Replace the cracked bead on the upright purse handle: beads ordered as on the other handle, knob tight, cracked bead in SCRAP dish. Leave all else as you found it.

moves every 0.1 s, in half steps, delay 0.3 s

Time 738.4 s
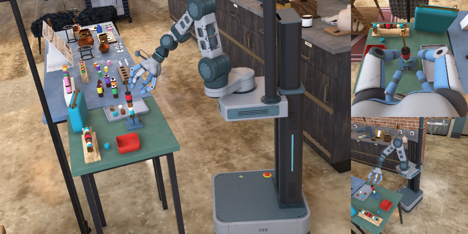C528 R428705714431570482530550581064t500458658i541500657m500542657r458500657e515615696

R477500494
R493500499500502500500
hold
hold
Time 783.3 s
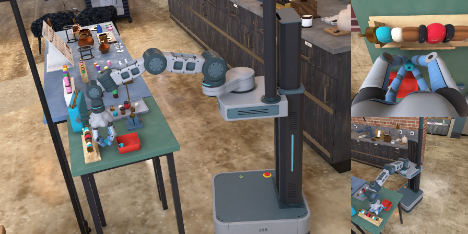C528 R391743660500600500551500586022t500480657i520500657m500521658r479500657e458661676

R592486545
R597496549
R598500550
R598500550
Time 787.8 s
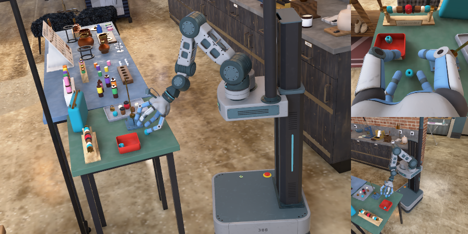C528 R434742682425563481526555579053t500465658i537500658m500537658r462500657e502635697

Rt500505500i495500500m500495500r505500500
Rt500502499i498500499m500497498r502500499
Rt500504498i493500497m500492496r507500497
Rt500505497i490500495m500488494r512500495
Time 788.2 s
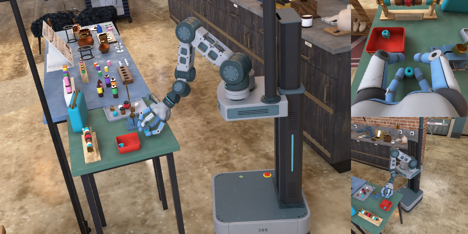C528 R434747683424563481526555579039t500471658i529500658m500529658r470500658e499639699

Rm500488495
hold
R500496500i498500499
R500478500
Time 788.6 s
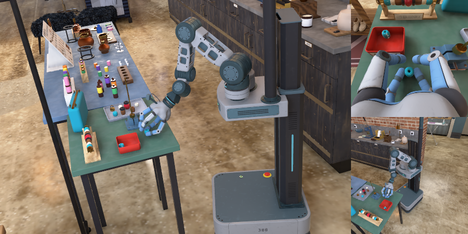C528 R434747683425563481526555579032t500476655i521500654m500528657r471500657e499639699

R500454500
R498428503e551440469
R494408508e575432457
R492396514e579434458
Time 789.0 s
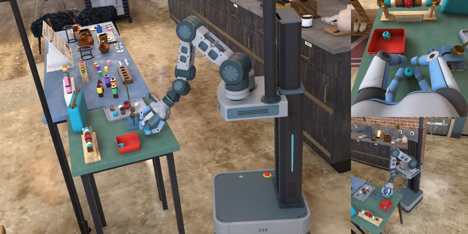C528 R434742682424563481526555579030t500478655i518500653m500527657r471500657e502635697

R488394518e573444463
R484398523e569456465
R483396522
R484396520
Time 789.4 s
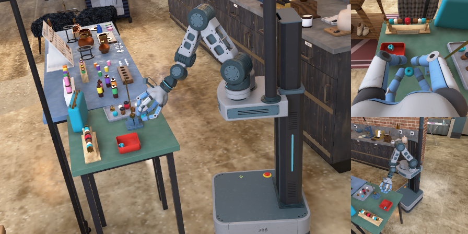C528 R433724684424563481526555579030t500478655i518500653m500527657r471500657e514624691

R483396522
R484398523
R483400525
R473410537
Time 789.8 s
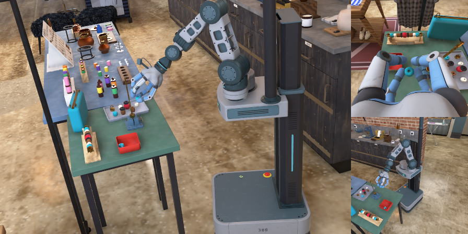C528 R429702689425563481526555579030t500478655i518500653m500527657r471500657e527616684

R462426554
R452452569
R450476573
R462502554
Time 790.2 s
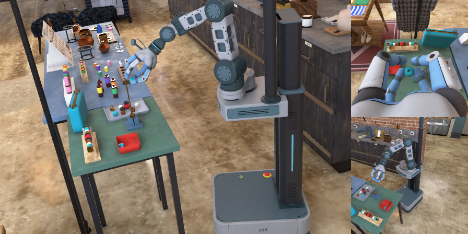C528 R425682696425563482526555579030t500478655i518500653m500527657r471500657e532614681

R479520532
R493516512
hold
hold
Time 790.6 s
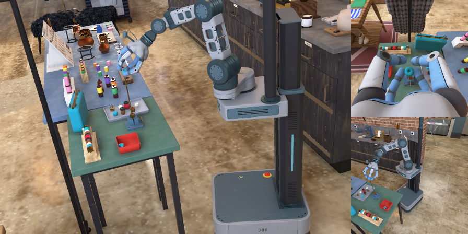C528 R416679709425563481527555579030t500478654i518500653m500527657r471500657e522615688

hold
R498508499
R496516499
R496522499
R498528499
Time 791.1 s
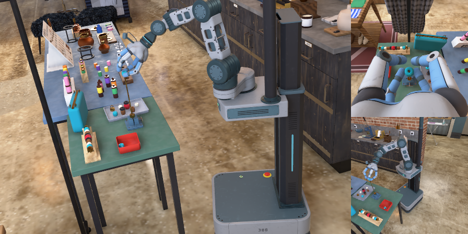C528 R415680709425563481526555579030t500478655i518500653m500527657r471500657e520615690

R500550500
R502574501
R500592500
R500602500
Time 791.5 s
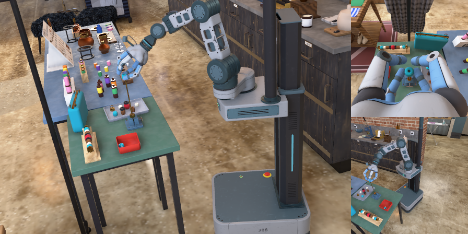C528 R415684709425563481526555579030t500478654i518500653m500527657r471500657e519616691

R500608500e457534538
R500608500e456542539
R501602498
R500596500
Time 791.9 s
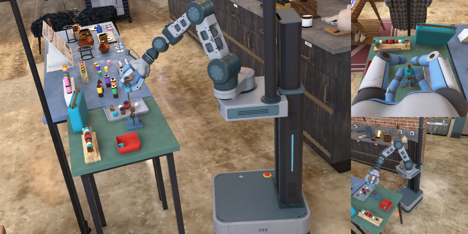C528 R415703709425563481526555579030t500478655i518500653m500527657r471500657e512619696

R500574500
R500548500
R500522500
R500508500
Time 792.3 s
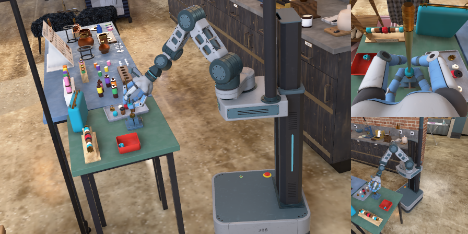C528 R415725709425563481526555579030t500478654i518500653m500527657r471500657e502629705

hold
hold
hold
R502500501t500498501i502500501m500491497r509500497
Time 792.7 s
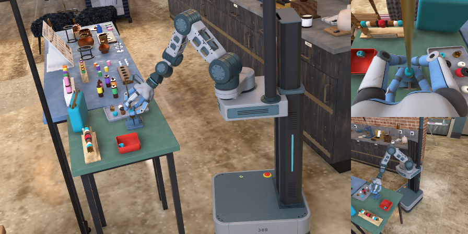C528 R415731709425563481526555579030t500478654i518500653m500527657r471500657e499632708

Rt500491502i510500503m500500499r500500499
R506500502t500484502i520500504m500511500r491500500
R513498503t500483502i521500504m500514501r487500501
R537494509i516500502m500514500r487500500
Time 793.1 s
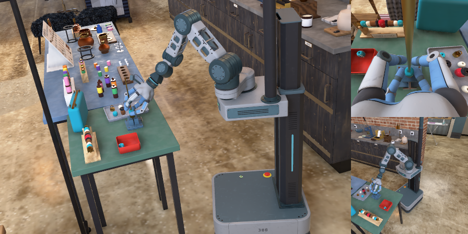C528 R415731709425563481526555579031t500478655i518500653m500527657r471500657e499632708

R559490516m500508501r492500500
R577494528501498498500m500503500r497500500
R579502542500496497500e549496529
R540508568500494497500m500499500r501500500
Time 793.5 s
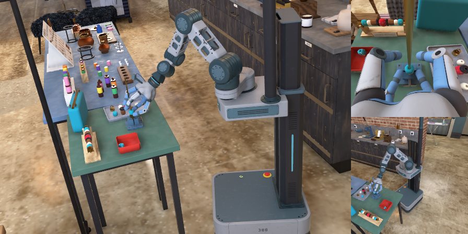C528 R420731711425563481526555579062t500459657i540500657m500541657r459500657e503630709

R496510589500494497500
R467512599501496496500
R460510598501496496500
R458508597500496497500
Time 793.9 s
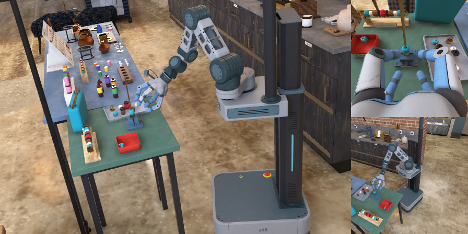C528 R432731719426564480525554580064t500459657i542500657m500542657r458500657e509630714

R456508598501496498500
R457508596501496498500e470542558
R459508587501496498500
R464516558501498498500
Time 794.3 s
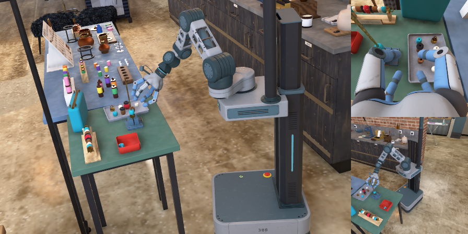C528 R423733742428566477524553581064t500459657i542500657m500542657r458500657e500638731

R472522529
R485516506
hold
R500500500
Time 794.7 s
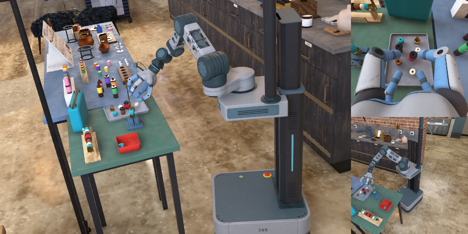C528 R415736758430568476522553582064t500459657i542500657m500542657r458500657e494646740

hold
hold
R503520502t500512500i489500500m500488500r511500500
R506540502
R503544502t500512500i489500500m500488500r512500500
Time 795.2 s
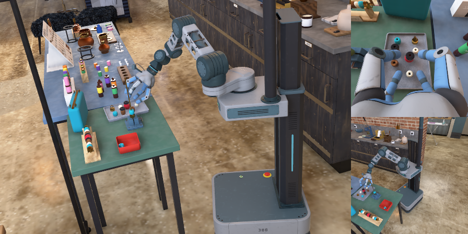C528 R414738758430567476523552582064t500459657i542500657m500542657r458500657e494646740

R502534501t500507500i488500500m500489500r512500500
R502518501t500505500i496500500m500495500r505500500
R502506501t500505500i495500500m500495500r505500500
Rt500501499i499500499m500498499r502500499
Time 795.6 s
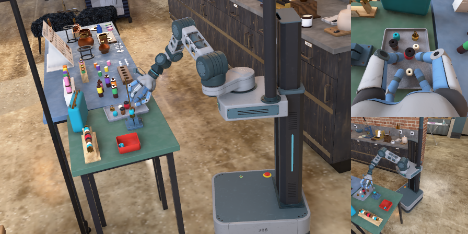C528 R415744758430567476523552582042t500470657i532500657m500531657r468500657e493650743

Rt500503498i494500497m500493497r507500497
Rt500505497i490500496m500489495r511500495
Rt500506498i490500496m500487495r513500495
Rm500488495r512500495
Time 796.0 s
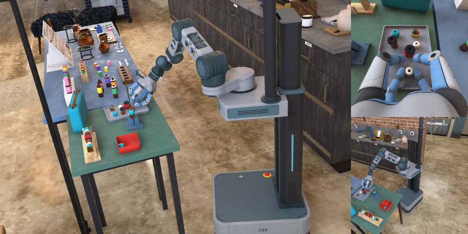C528 R415746758430567476523552582031t500476657i526500657m500526658r473500658e492651744

R500496500
R500476500
R500450497
R500422487
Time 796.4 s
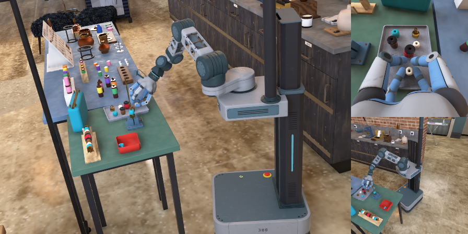C528 R415746758430567476523552582024t500481655i517500653m500525657r475500657e492651743

R501404476500502500500
R500398462e528434433
R500400449500502500500e530442427
R501402444498502499500
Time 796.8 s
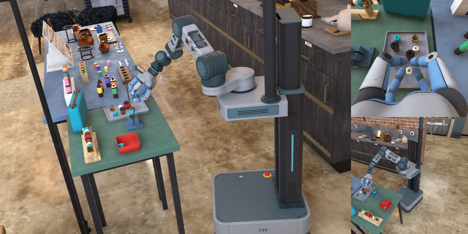C528 R415737758430567477523552582024t500482655i515500653m500525657r475500657e494645740

R501402444498502499500
R500402446500504500500
R499402443
R501402444500502500500
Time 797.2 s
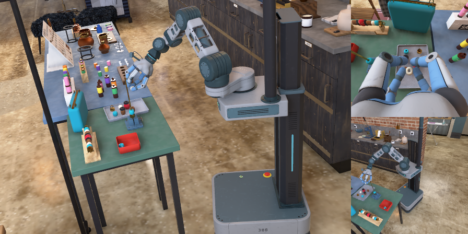C528 R415712746429568478525552582024t500482655i515500653m500525657r475500657e502628721

R499404443500502500500
R500414433500504500500
R501428419
R502452407500502500500
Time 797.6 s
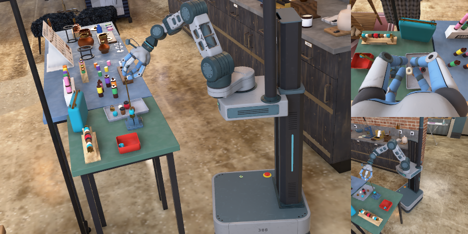C528 R415694736429568480527552581024t500482655i515500653m500525657r475500657e507621710

R501474406500504500500
R500500429
R500518459
R500516487
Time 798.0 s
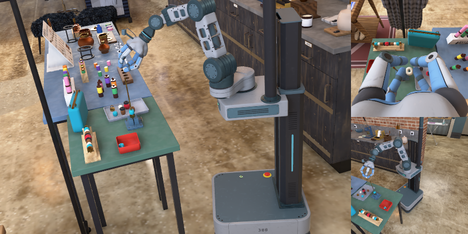C528 R415678717428568482529552580024t500482655i515500653m500525657r475500657e518615692

R501506496
hold
hold
hold
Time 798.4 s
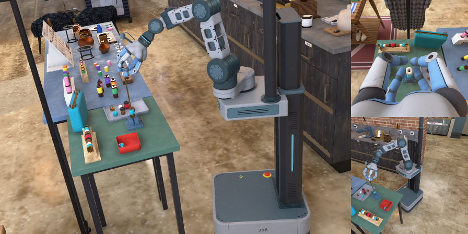C528 R415680709428568483530552580024t500482655i515500653m500525657r475500657e520615689

hold
R499508502e499514502
R496514502
R497518500
R497522500
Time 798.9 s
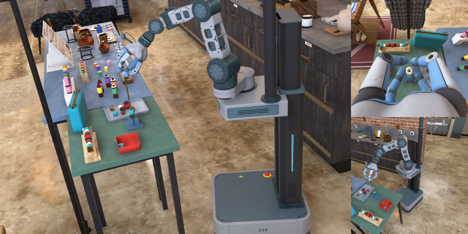C528 R416680709428568483530552580024t500482655i515500653m500525657r475500657e520615689

R500540500
R500560500
R500580500
R502594501
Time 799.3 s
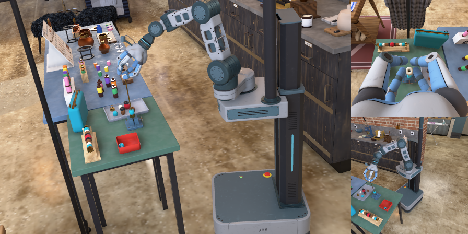C528 R415684709428568483530552580024t500482655i515500653m500525657r475500657e519617690

R500600500
R500598500
R502594501
R502586501
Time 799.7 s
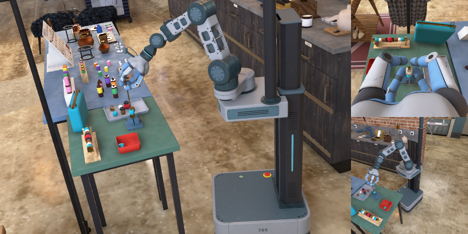C528 R415700709428568483530552580024t500482655i515500653m500525657r475500657e514619694

R500564500
R501540498
R501520498
hold
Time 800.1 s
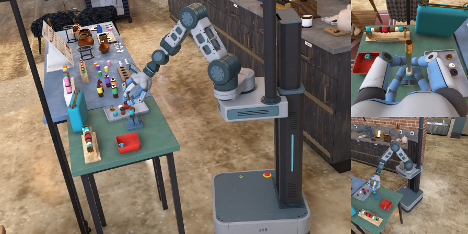C528 R415720709428568483530552580024t500482655i515500653m500525657r475500657e504625701

hold
hold
R502500501t500497500i502500501m500491496r509500496
Rt500489502i512500503m500502499r498500499
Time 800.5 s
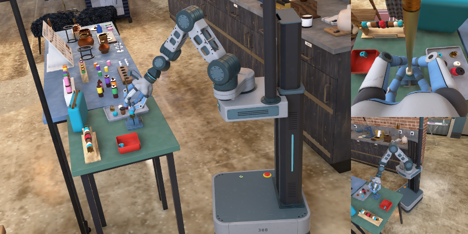C528 R415726709428568483530552580024t500482655i515500653m500525657r475500657e501627703

R506500502t500479503i524500505m500514501r487500501
R515498504t500479503i525500504m500518501r483500501e514502498
R538494510t500485501m500518500r483500500
R562490516500496500500m500509500r491500500
R576496533498490499500i504500500
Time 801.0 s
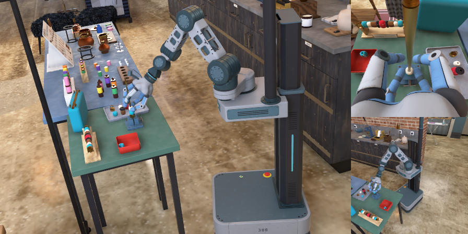C528 R416726710428568483530552580045t500467657i529500656m500531657r469500657e502627703

R575504550500486497500
R537512573500486497500
R489520591500486497500
R453526598501484496500
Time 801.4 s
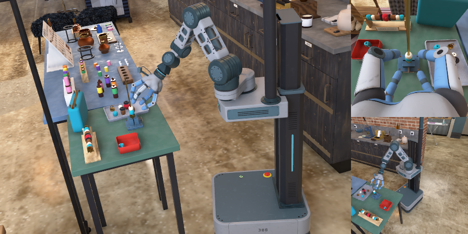C528 R429725715429568480527552581068t500457657i542500657m500544657r456500657e509625705

R437526588501484496500e442550576
R427526575500488497500e441558568
R425528563501490498500e437554563
R439530538500492500500e450546547
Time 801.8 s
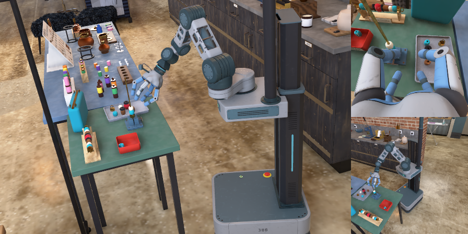C528 R424730735434570472518550584068t500457657i543500657m500544658r456500657e501634724

R459530516
R482518501502500501500
R494506498
hold
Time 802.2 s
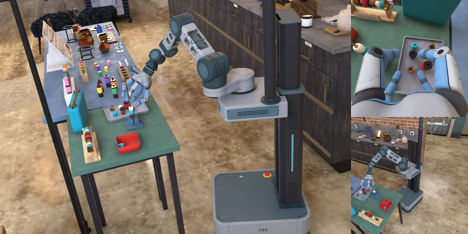C528 R412736744437571467513551585068t500457657i543500657m500544658r456500657e490644734

hold
hold
R497520500t500512500i488500500m500488500r512500500
R497540500
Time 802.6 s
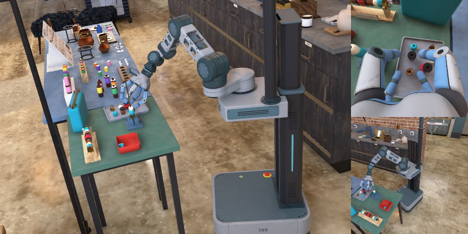C528 R411737743437571468513550586068t500457657i543500657m500544658r456500657e490644734

R497544500t500512500i488500500m500488500r512500500
R498534499t500511500i489500500m500488500r512500500
R500518500t500503499i495500498m500495498r505500498
Rt500504500i496500500m500496500r504500500
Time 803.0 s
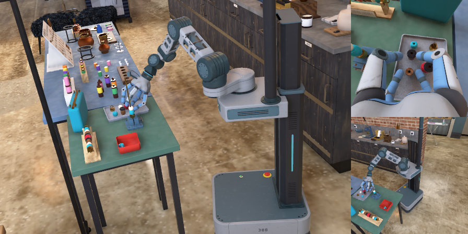C528 R410742743437571468513550585048t500467657i534500658m500534658r466500658e489646735

Rt500501499i498500499m500497499r503500499
R500500500t500505498i494500498m500492497r508500497
Rt500507497i489500496m500487495r513500495
Ri490500496
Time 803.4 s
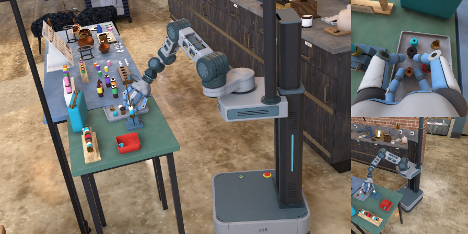C528 R410746743437571468513550586036t500474657i527500657m500528658r471500658e487649737

hold
R500496500
R500478500i499500500
R501456498
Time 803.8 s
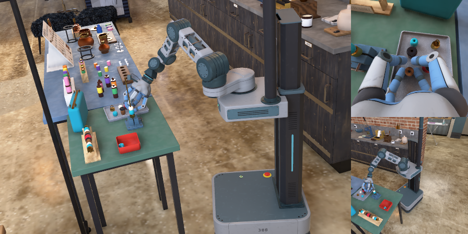C528 R410746743437571468513550586027t500480654i517500653m500527657r473500657e487649737

R502428494
R502406488500502500500
R502398481500506500500
R503398474500508500500
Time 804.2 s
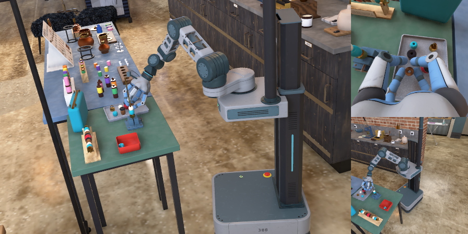C528 R410739743437571469513550586027t500480654i516500653m500527657r473500657e489646735

R504398473498508499500e540452437
R504398470498508499500e540458437
R504398470500508500500e536456442
R502400471500508500500
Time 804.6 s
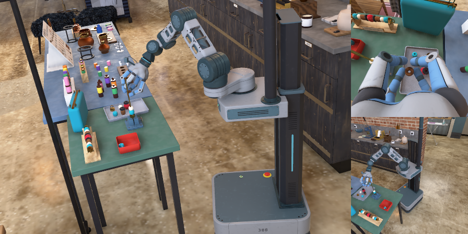C528 R411718739435571472517550585027t500480654i516500653m500527657r473500657e495633725

R504400470500508500500
R506400467500510500500
R507412449500510500500
R508428432499508502500
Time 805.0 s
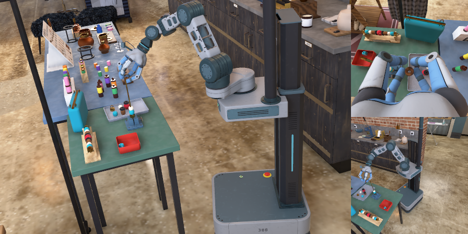C528 R412693732433571477524550583027t500480654i516500653m500526657r473500657e505622709

R510454416499508502500
R514478414500508500500
R510502436501506498500
R505518465
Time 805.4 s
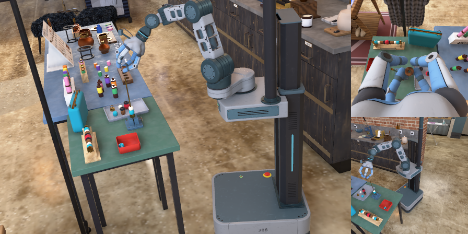C528 R413679721432570481529550582027t500480654i516500653m500526657r473500657e511618699

R502518488
hold
hold
hold
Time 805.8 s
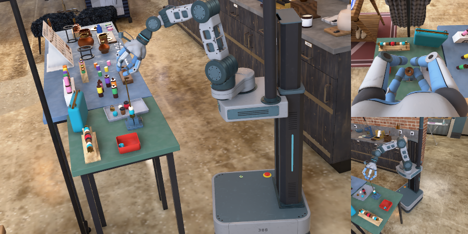C528 R415680709432571483532550581027t500480654i516500653m500526657r473500657e519616690

hold
R497508500
R494516501
R496522499
R498528499
R500552500
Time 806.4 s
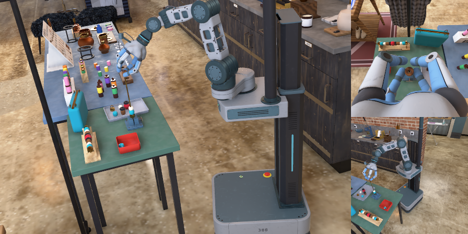C528 R415681709431571483532550581027t500480654i516500653m500526657r473500657e519616690

R500576500
R500594500
R502604501e467524525
R502606501e461532530
